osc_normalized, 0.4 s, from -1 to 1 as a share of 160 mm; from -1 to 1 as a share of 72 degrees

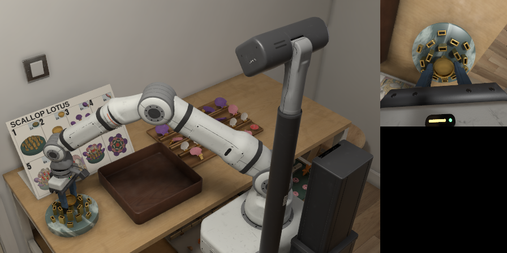R 543 445 91, 0 -1 -100, -51 86 0, 45. Base. Camera -575 844 1205, 62 -52 -59, -64 -77 0

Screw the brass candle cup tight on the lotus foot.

[0.000, -0.001, -0.003, -0.001, -0.007, -0.530, 0.36, 0.000, 0.000, 0.000]
